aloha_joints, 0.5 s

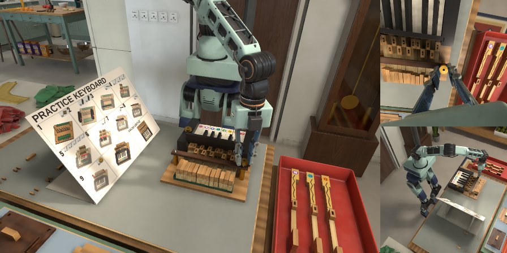R joints 0 60 44 80 -44 58 -152, 558 263 110, 0 2 -100, -42 91 2, 23. Torso joints 437. Base. Camera 1144 308 579, -79 -30 -54, -35 94 0
[0.002, 1.040, 0.768, 1.399, -0.768, 1.004, -2.649, 0.17, 0.437, 0.000, 0.000, 0.000]

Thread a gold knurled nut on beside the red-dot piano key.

[-0.001, 1.045, 0.765, 1.396, -0.770, 1.001, -2.649, 0.08, 0.437, 0.000, 0.000, 0.000]
